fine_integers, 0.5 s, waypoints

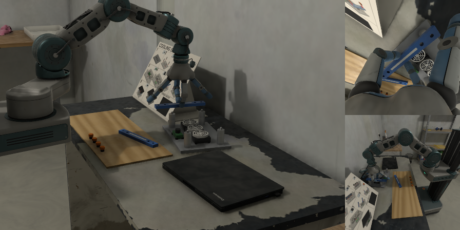R 662 59 113, -1 0 -100, -29 -96 0, 22, tips 0 -20 158, 124 0 138, 0 20 158, -124 0 138. Base. Camera -310 -1392 641, 51 80 -32, 84 -54 1
66184,5894,11311,31048,-4624,-180,2180,0,-2047,15751,12369,0,13846,0,2034,15832,-12404,0,13813,0,0,0

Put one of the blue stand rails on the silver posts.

68291,4184,11401,31023,-4773,-28,682,0,-1556,15554,12346,0,13883,0,1322,15593,-12360,0,13866,0,3,-1
